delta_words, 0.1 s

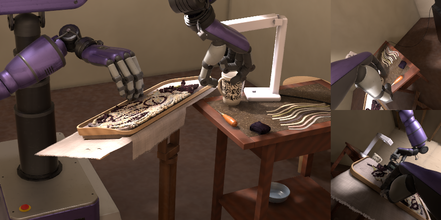R -97 777 1798, 46 83 -32, 68 -56 -47, 0, tips 27 68 217, 38 93 219, 8 94 218, -22 91 211, -48 94 191. L 201 634 1553, -6 98 16, -94 0 -35, 24, tips 29 -47 196, 29 -117 198, 11 -76 130, -17 -70 116, -37 -68 104. Camera 781, 1 43 91, 100 -2 0

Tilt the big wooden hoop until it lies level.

R right 4 up 29 near 2 tipaway 3 cw 1 tipleft 4t505548477i497475489m500488494r501497499 L right 0 close 1t500501500i500499499m500500500r500499500l501500500
